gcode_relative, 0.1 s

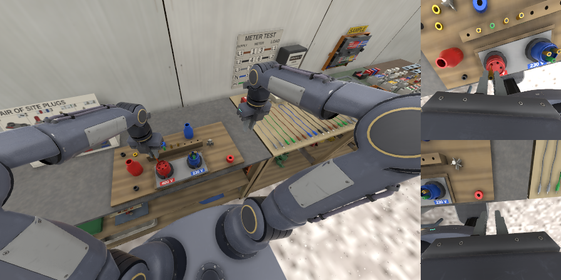R 370 -313 249, 0 0 -100, 0 -100 0, 17. L 423 89 173, 0 0 -100, -37 -93 0, 11. Base. Camera 43 -27 677, 58 -21 -78, -34 -94 0

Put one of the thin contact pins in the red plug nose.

T2 G91 G1 X0.0 Y0.0 Z0.0 A0.0 B0.0 C0.0 S0.3
